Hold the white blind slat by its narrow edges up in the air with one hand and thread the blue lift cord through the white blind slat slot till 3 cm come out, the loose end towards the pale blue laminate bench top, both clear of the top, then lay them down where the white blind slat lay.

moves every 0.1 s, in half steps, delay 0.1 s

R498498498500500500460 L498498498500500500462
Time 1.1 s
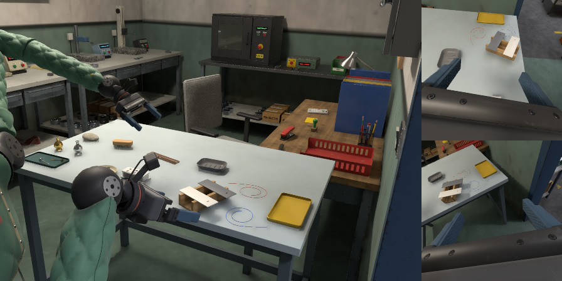C520 R489608434562549562571500430110e442665308 L449611589577554466452514413110e287542621

R505502509493496497460 L501500496
R518510524481490493460 L508504489500502502500
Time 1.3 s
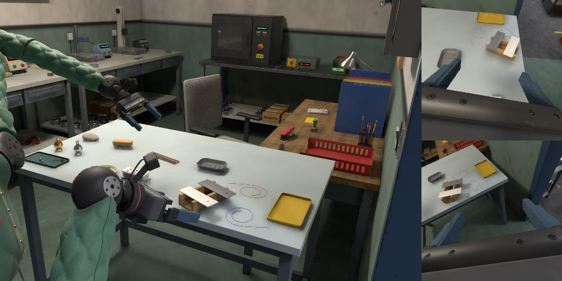C520 R489608434562549562571499430110e442665308 L449611589577554466452514413102e287542621

R528516538472484492500 L516508483
R531518542470482490460 L521510480501504504500
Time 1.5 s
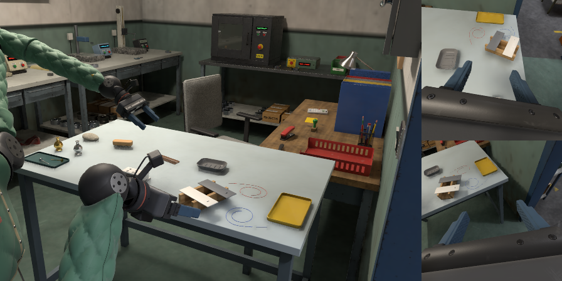C520 R492610437560552560574491434078e445664310 L450612588576555466451514414072e289541621

R529518542470480490462 L523512478501504504500
R529516540468480491500 L523512476501504504500
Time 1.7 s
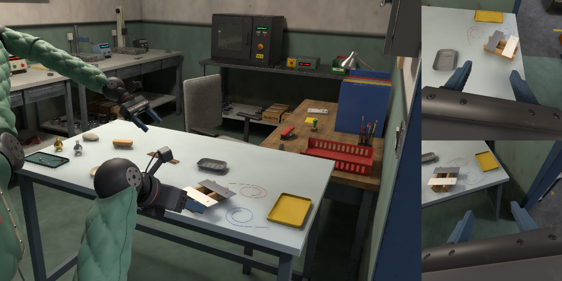C520 R495612442558557558578482440058e450662314 L453613586575556465450513414072e293540622

R529516544468478491500 L522512474501504504500
R531518544470478490500 L524514474501506504500
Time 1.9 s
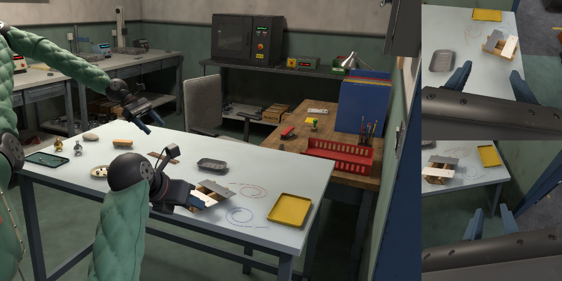C520 R499614447555562555582472450032e455660319 L456615583573557464449512415072e297538623

R531518542470476492500 L524514474501506504500
R531518540470476492500 L522514474501504504500
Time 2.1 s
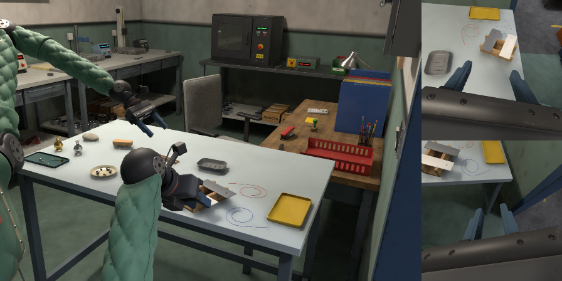C520 R502617452553566553584465460032e460658324 L459617581572559462447512416072e302537624

R529518540473476494500 L522514474501504504500
R529518542473474494500 L524514474501504504500
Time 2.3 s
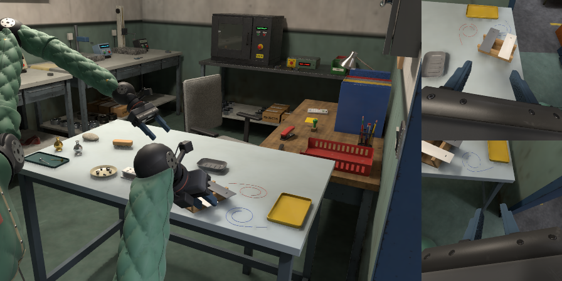C520 R506619456550571550587459472032e464656328 L461619579570560462445511417072e307536624

R531518542473474494500 L524514474501504504500
R531518540473474494500 L523514476500504502500
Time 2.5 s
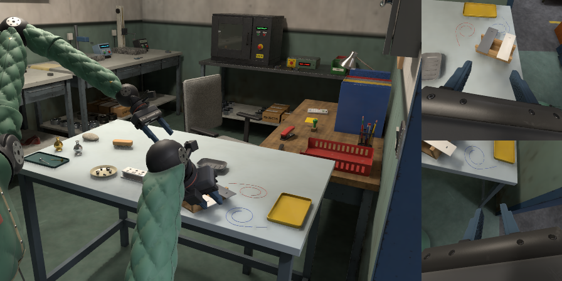C520 R509621461546575547588455485032e468654333 L464621576568561461444510418072e313535624

R529518540475474494500 L523514476500504502500
R529518540475472496500 L523514476501506504500
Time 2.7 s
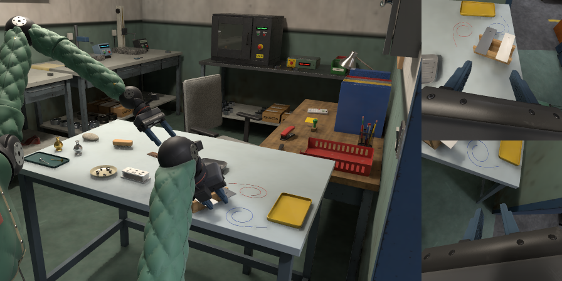C520 R513624466544579544588452498032e472651338 L467623574567562460442510419072e318534625

R529518542475470496500 L522514474501506504500
R531518540475472498500 L522516474501504504500
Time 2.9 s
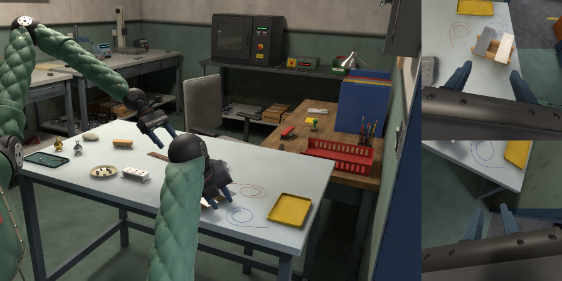C520 R516626471540582541587451513032e475649343 L470625571565563458441509420072e323533625

R529518540477472497500 L521516477501504504500
R529518540477470497500 L522516474501504504500
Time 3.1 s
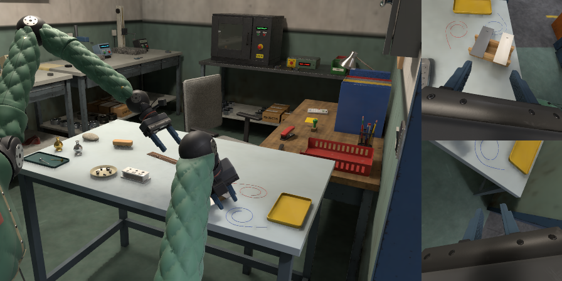C520 R520628475537585537584453526032e478647348 L472627569564564458439508421072e328533625

R529520540477468497500 L523516476501504504500
R531518542478468499500 L523518476501504504500
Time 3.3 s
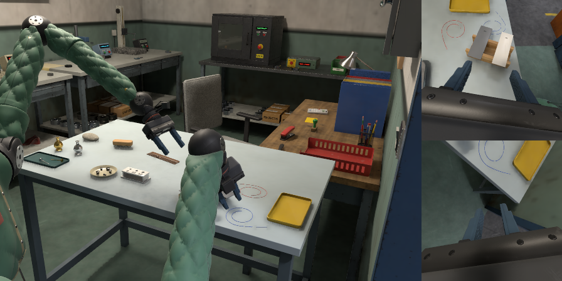C520 R523631480533588534580455539032e480645353 L475629566562566457438507422072e333532625

R531518540478468499500 L523518476501506504500
R529518540480468501500 L523516476501506504500
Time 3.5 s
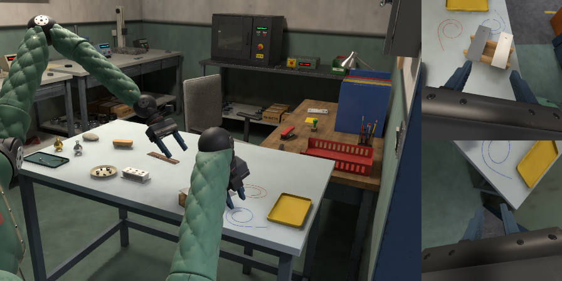C520 R526633484529591530575459552032e483643359 L478631564560567456437506423072e339532625

R529520540480468501500 L521516477501504504500
R528520538482468501500 L521518477501504504500
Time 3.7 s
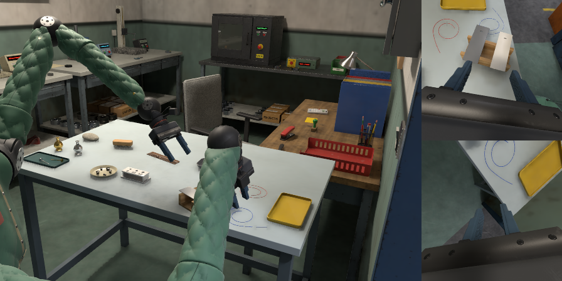C520 R530636489525593526568464564032e485640364 L481634562558568455435505424072e344532625

R526518538482468503500 L521518477500504502500
R529522540482466503500 L521520477500504502500
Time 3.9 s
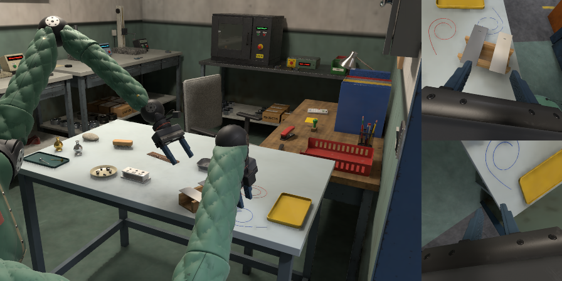C520 R533638493522595522560469574032e487638370 L483636560556569454434504425072e349532624

R529520540482466503500 L521520477501504504500
R529522540483466505500 L521520477501504504500
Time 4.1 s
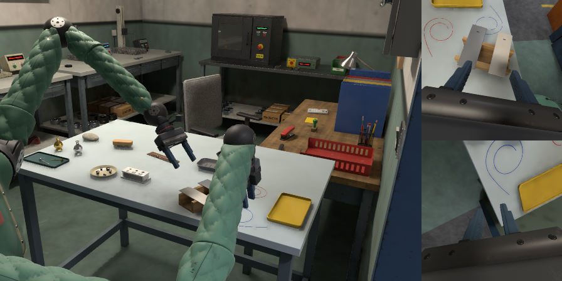C520 R536641498518597518550475583032e488636376 L485638557555569453433504426072e354533624

R529522540485466506500e511466559 L519520479501504504500
R528520538487466506500e512458561 L517518481501504504500
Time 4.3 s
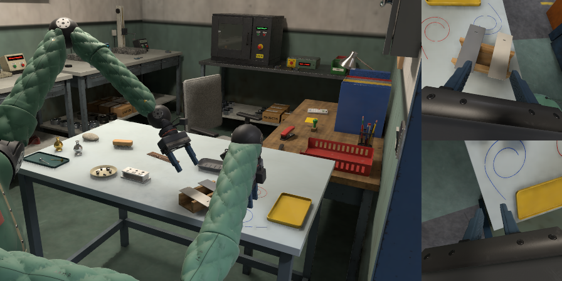C520 R539644502513598514540482590032e490634383 L488641555553571453431503427072e359533623

R528518536487466506500 L515516481500504502500
R526522538487466506500 L512514484498504502500
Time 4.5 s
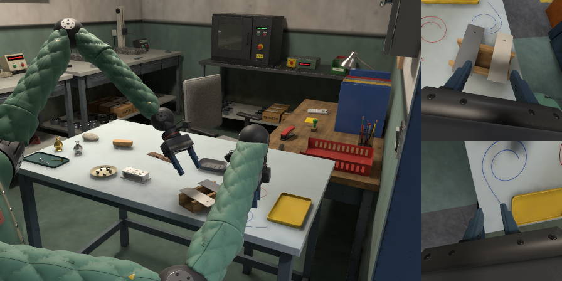C520 R543646507509599510528488595032e491629388 L490643553551571452430502428072e363533623

R526524538487466506500 L510512488
R526522536489468508500 L508510489500502502500
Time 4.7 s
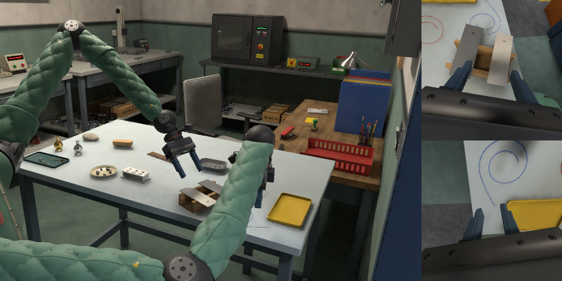C520 R546649511506600506516493598032e492627395 L491645552550572451429501429072e367535623

R520518527491472507500 L506506489
R513512518495480505500 L504506489500502502500
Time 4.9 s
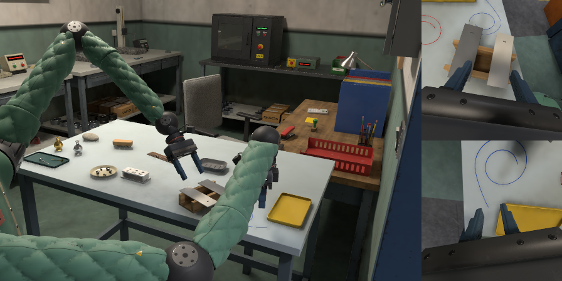C520 R549652515502600502504498600032e492626402 L493647551549572451429500430072e369536623

R505506509496488503500 L503502491
R503500504 L501498496
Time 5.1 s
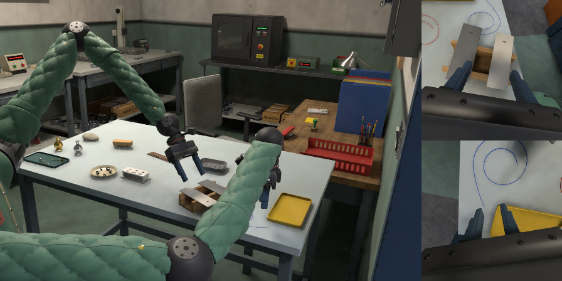C520 R550653517500600500498500600032e492625406 L493648550548572450428500430072e371536622

hold
hold
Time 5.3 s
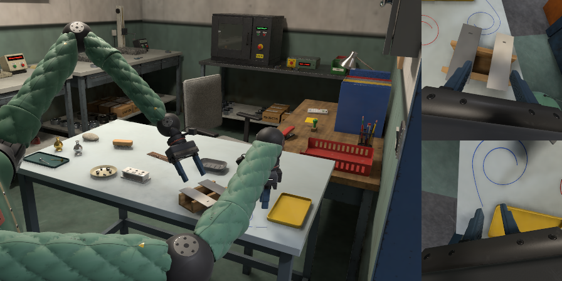C520 R550653517499600500497500600032e492625408 L493648550548572450428500430072e371536622

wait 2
R497496496
R497494494 L497494496
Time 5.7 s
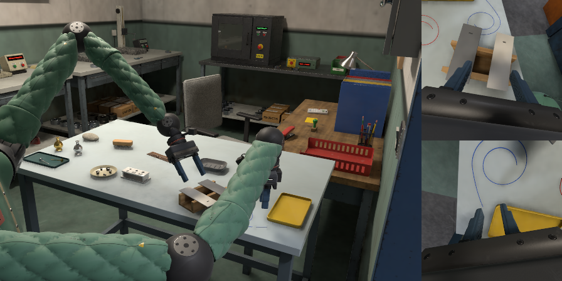C520 R550653517500600500497500600032e492625408 L493648550548572450428500430072e371536623

hold
L497494496
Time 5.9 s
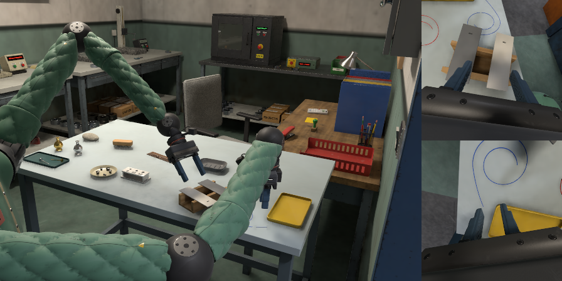C520 R550653517500600500497500600032e492625408 L493647550548572450428500430072e371536622

hold
hold
R477514485500504498493e499498480 L499500480
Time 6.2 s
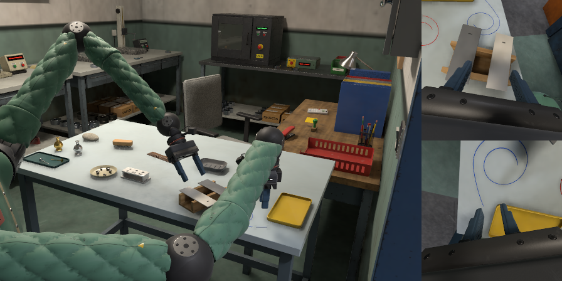C520 R550653517500600500497500600032e492625408 L493647550548572450428500430072e371536622

R459532470500508498500e502502459 L500504462
R456544462502510500500e499522452 L504518449502502500500e559504477
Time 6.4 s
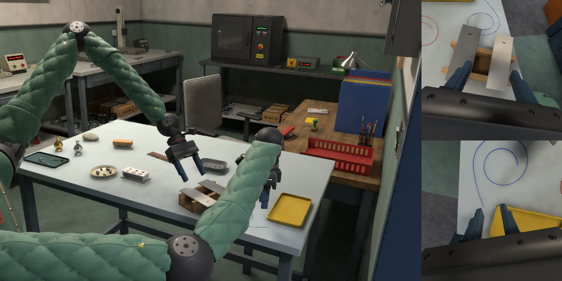C520 R549654516500600500498500600032e492624405 L494648549548572450428500430072e372535622

R461548468502508502500 L506534450e568514483
R473542480500506502500 L506540463e566520494
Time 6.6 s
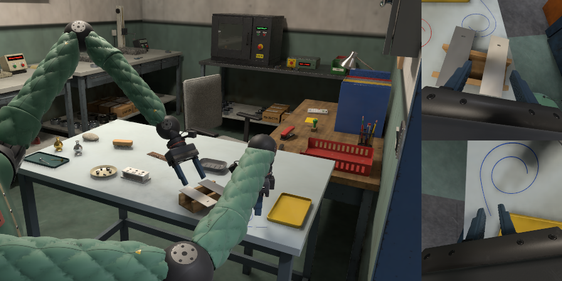C520 R544659512501600500501500600025e492626399 L494649544548572450428500431072e376535619

R484540490 L501542482e551532502
R492524499 L501530494e539528506
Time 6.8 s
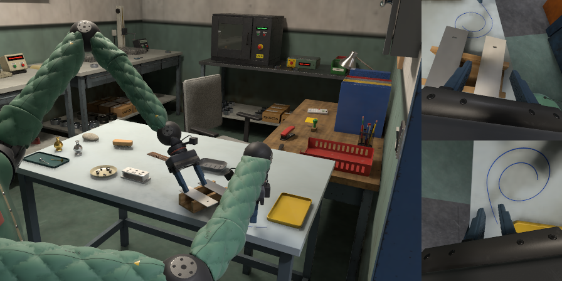C520 R541664510500600500504500600025e492629395 L495654539548573451428500431072e382535617

R495516497 L499520494e533524505
R497510496 L499514494e529522504
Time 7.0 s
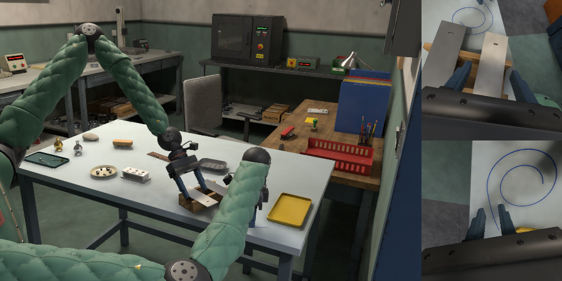C520 R540668510500600500504500600025e491631395 L495658539548573450428500431072e384537618

R497508494 L499510494e525520504
Le519518505
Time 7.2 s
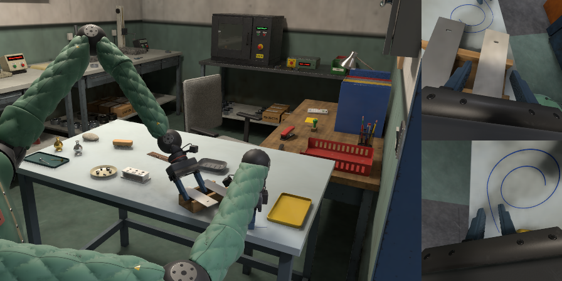C520 R540669510500600500504500600025e491631394 L495660539548572450428500431072e386538618

hold
hold
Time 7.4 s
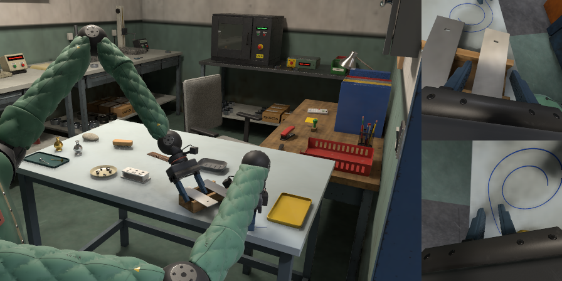C520 R540670510500600500504500600025e491632394 L496661538548573450428500431072e387539618

L498496498
R500498498
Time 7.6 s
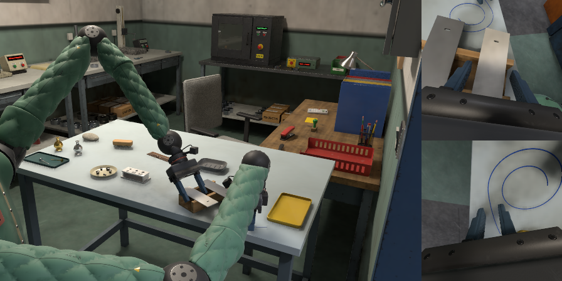C520 R540670510500600500504500600025e491632394 L495661538548572450428500431072e387539618

hold
hold
R500502498
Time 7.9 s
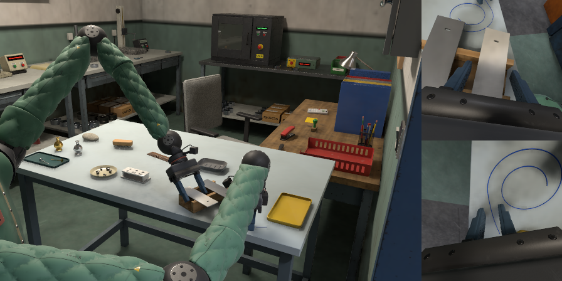C520 R540670510500600500504500600025e491632394 L495661538548572450428500431072e387539618

R498498498
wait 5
R500498498500500500475 L498496498500500500474
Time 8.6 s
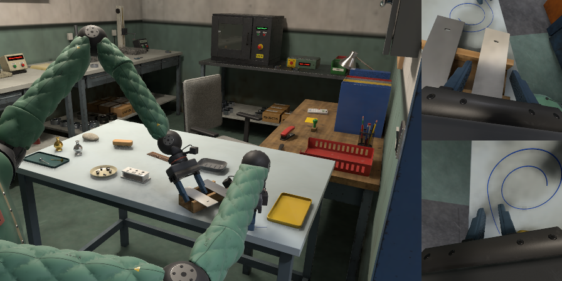C520 R540670510500600500504500600025e491632394 L495661538548572450428500431072e387539618

hold
hold
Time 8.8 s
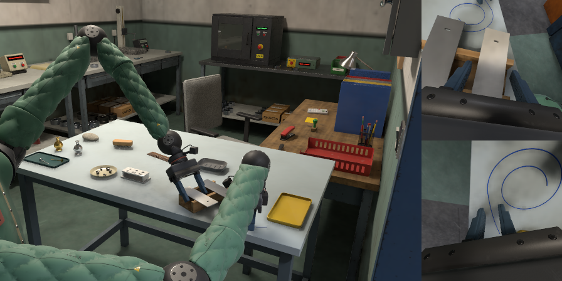C520 R540670510500600500504500600019e491632394 L495661538548572450428500431062e387539618

hold
R497498496
